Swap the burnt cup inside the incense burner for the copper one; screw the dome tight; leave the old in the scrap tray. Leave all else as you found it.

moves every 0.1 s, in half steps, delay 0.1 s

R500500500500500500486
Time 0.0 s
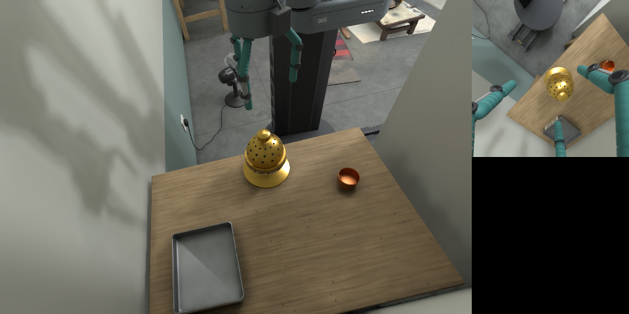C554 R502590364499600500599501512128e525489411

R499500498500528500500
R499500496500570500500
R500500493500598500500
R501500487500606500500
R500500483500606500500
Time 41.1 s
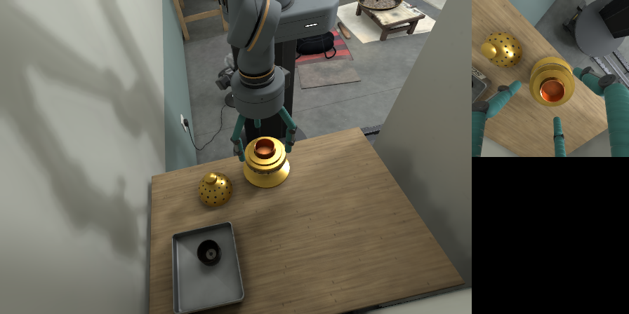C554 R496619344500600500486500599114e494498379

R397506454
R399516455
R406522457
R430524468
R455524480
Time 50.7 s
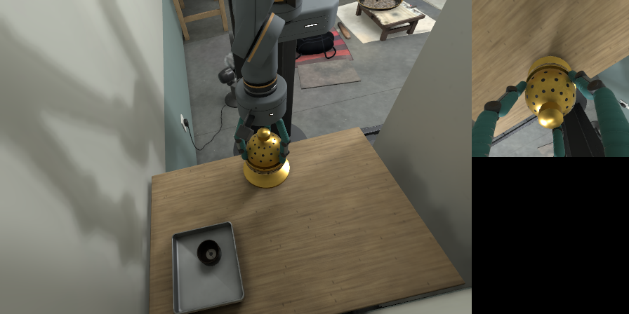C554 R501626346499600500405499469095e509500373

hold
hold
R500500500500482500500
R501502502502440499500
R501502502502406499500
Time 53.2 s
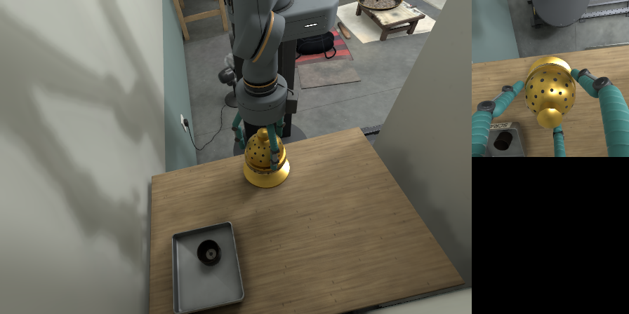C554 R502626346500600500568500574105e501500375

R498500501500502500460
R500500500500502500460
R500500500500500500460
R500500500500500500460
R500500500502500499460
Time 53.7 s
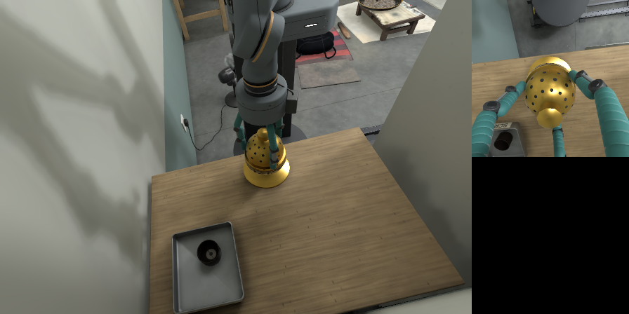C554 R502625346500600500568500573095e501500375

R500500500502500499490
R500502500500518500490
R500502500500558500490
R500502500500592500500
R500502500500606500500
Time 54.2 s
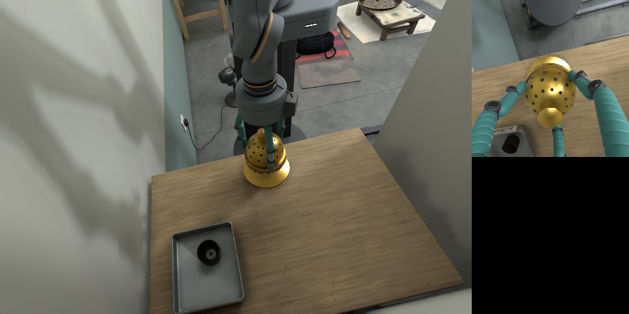C554 R502625346500600500586500551094e502500374

R501502502500608500500
R501502502501608502500
R501502502501606502500
R501502502501606502500
R501502502501608502500
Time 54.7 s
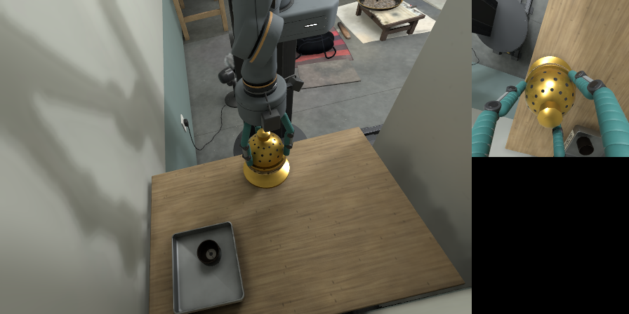C554 R502626346500600500593500463094e503499374

R501502502501608502500
R501502502501606502500
R501502502501606502500
R501502502501606502500
R501502502503606501500
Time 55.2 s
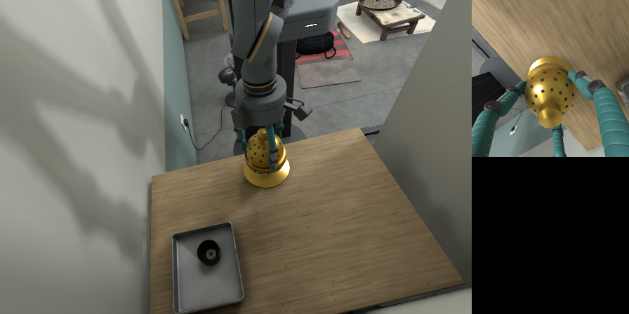C554 R501626346500600500518500402094e506499373

R501502502503608501500
R501502502503608501500
R502502503503606501500
R504502502503606501500
R503502501502590499500e502502499
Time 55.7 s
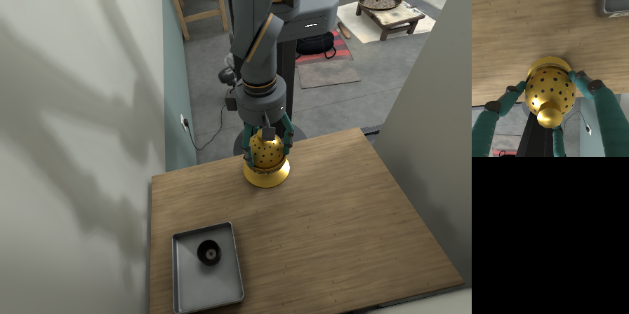C554 R501626346500600499420500440094e509500374

R503502501502550499500
hold
hold
R500500500500500500500
hold
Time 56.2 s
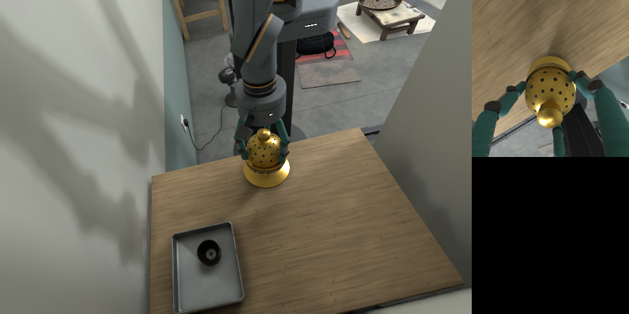C554 R501626346500600499405500469094e509500374

hold
hold
R502500499500500500510
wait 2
R500500500
R500500500500498500500
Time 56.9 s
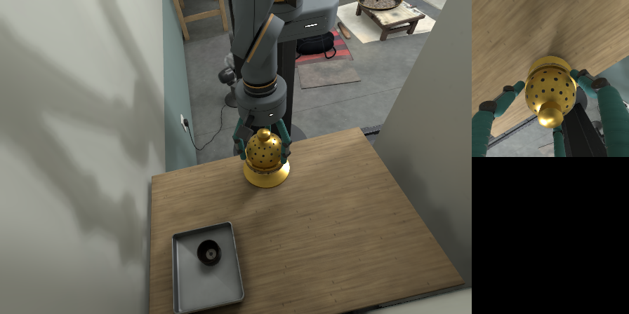C554 R502626346500600500405500469104e509500373

R500500500502470499500
R500500500502428499500
R500500500500400500500
R501500502500392500500
R501500502500392500500
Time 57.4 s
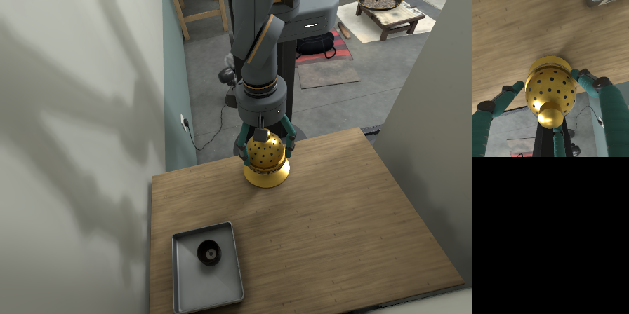C554 R502626346500600500436500423105e508500373

R498500501499394498500
R497500499499394498500
R500500500502394499500
R500502500502392499500
R500502500501392497500
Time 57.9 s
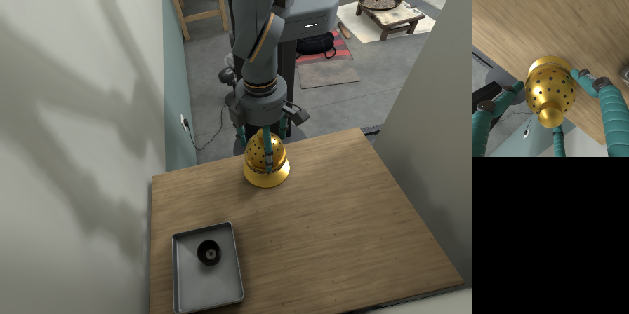C554 R502626346499600500531501405105e506500373

R500500500499394498500
R500498500499394498500
R501500502500394500500
R500500500502394499500
R500500500502394499500
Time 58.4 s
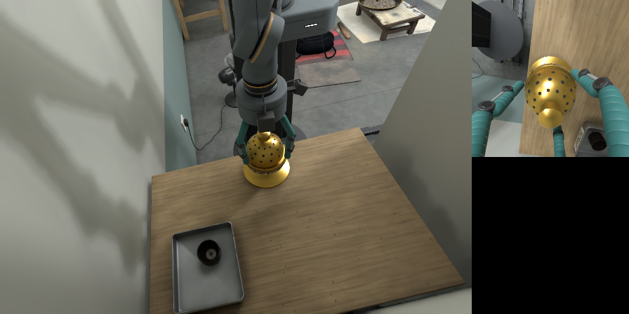C554 R502626346500600500594500466105e504500373

R499500498499392498500
R500500500499392498500
R500500500500394500500
R500500500500422500500
R500500500502464499500
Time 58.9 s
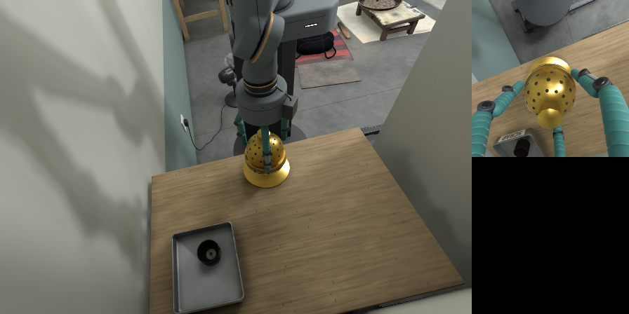C554 R502626346500600500574501568105e502500374

hold
hold
R500500500500502500460
R500500500500502500460
R500500500500500500460
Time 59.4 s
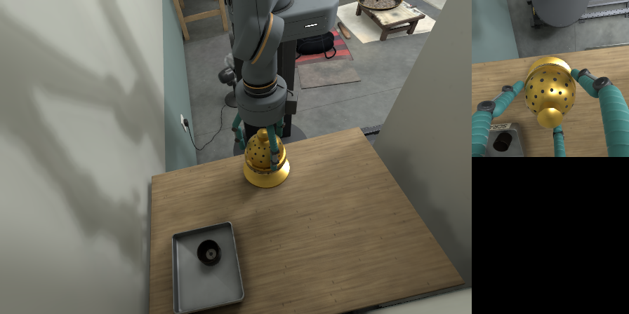C554 R502626346500600500568500574104e501500374

R500500500500500500460
R501502502500500500460
R501502502500500500460
R501502502500500500460
hold
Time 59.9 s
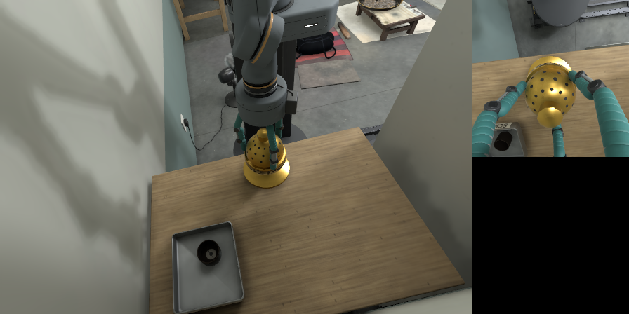C554 R502626346500600500568500573095e501500374

hold
hold
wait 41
R501502502502530499500
R501502502502574499500
R501502502500602500500
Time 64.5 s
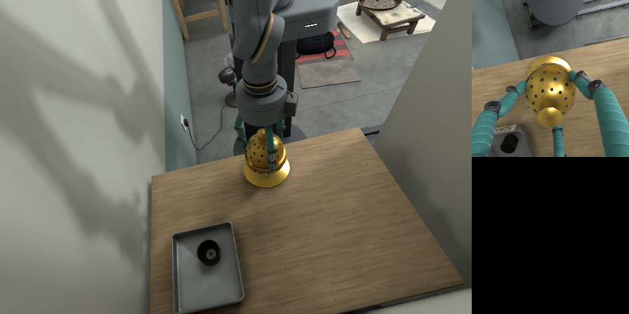C554 R502626346500600500579500561095e502500374

R501502502500610500500
R501502502500612500500
R501502502500612500500
R501502502500610500500
R501502502500610500500
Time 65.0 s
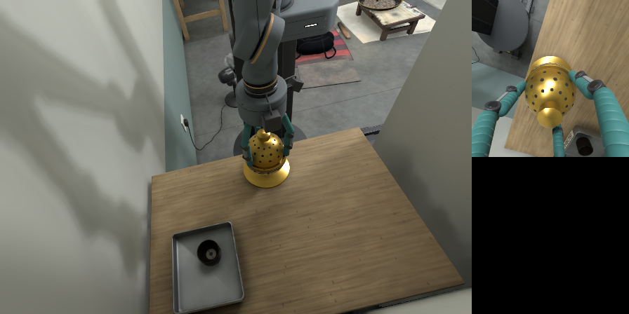C554 R502626346499600500593501464095e504500373

R501502502500612500500
R501502502500612500500
R501502502500610500500
R501502502500610500500
R501502502500612500500
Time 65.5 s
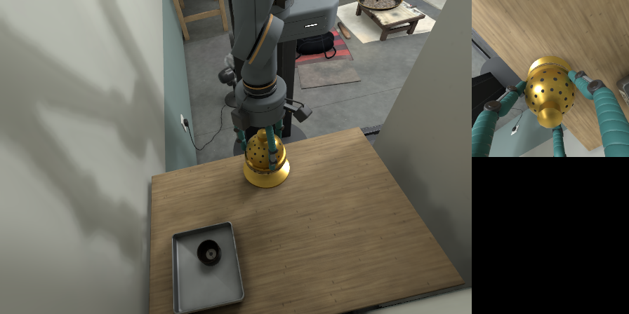C554 R501626346500600500517500401094e506500373

R503502501500612500500
R503502501500612500500
R503502501501612502500
R503502501501598502500
R503502501501576502500
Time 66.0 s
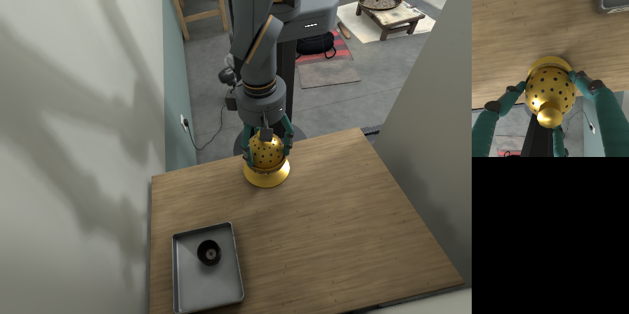C554 R501626346500600500424500435094e508500373

R503502501501554502500
R503500501501538502500e499500498
R503500501500524500500
hold
hold
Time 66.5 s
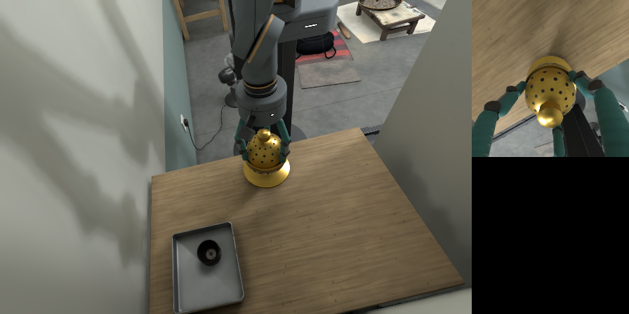C554 R502626346500600500406500466094e509500373

R500500500500500500500
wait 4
R500500500500500500534
R500500500500504500500
hold
hold
hold
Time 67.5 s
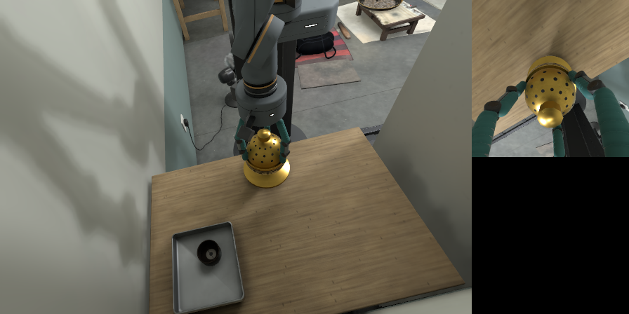C554 R502626347500600500406500467094e509500373

hold
hold
hold
hold
hold
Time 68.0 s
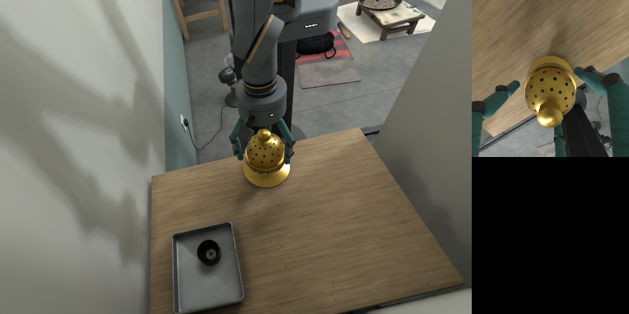C554 R502626347500600500405500468123e508500373

hold
hold
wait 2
R500492500
R500478500
R500454500
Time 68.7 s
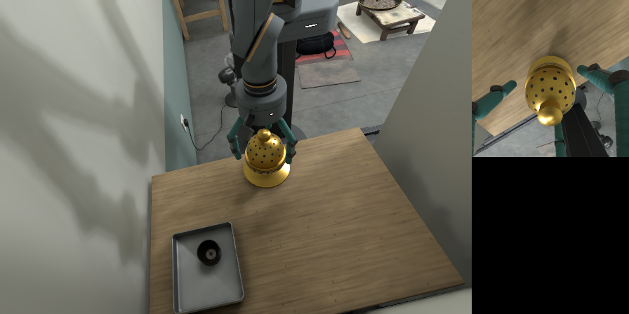C554 R502625346500600500405500468128e509500374

R500428500
R501408504
R503402512
R504406527
R504416545
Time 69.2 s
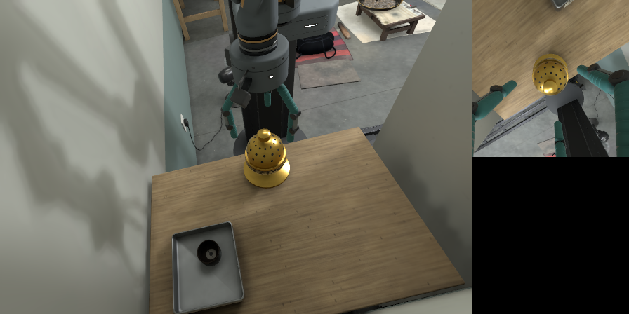C554 R502601349500600499405499468128e513490395

R506434552
R504460545
R501482531
R500496514
R501500504
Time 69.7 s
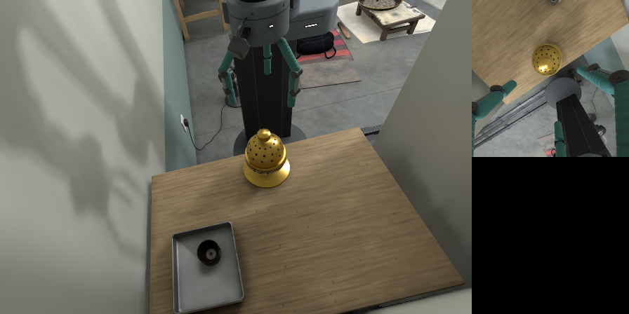C554 R503591359500600499405499468128e515487409

hold
R500500500502500499500
hold
hold
hold
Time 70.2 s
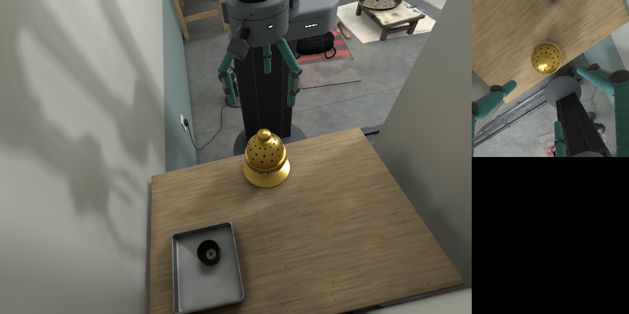C554 R503591359500600500405500468128e515487408

hold
hold
hold
hold
hold
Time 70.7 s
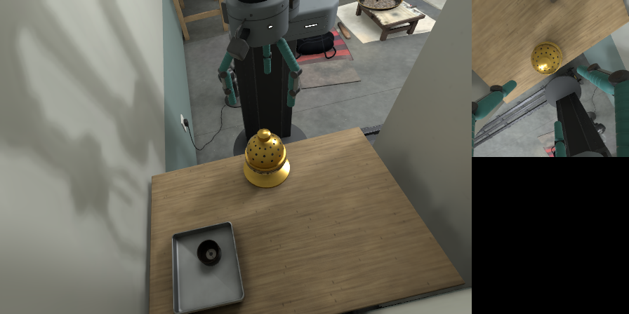C554 R503591359500600500405500468128e515487408

hold
hold
hold
hold
hold
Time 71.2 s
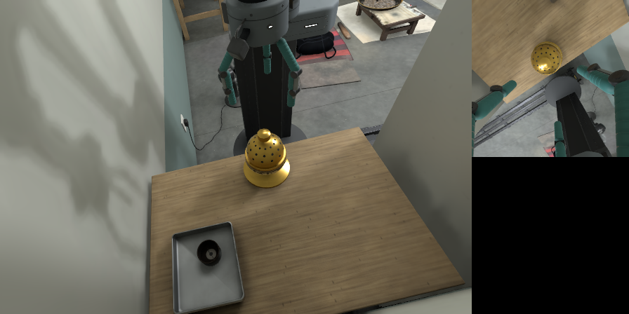C554 R503591359500600500405500468128e515487408

done
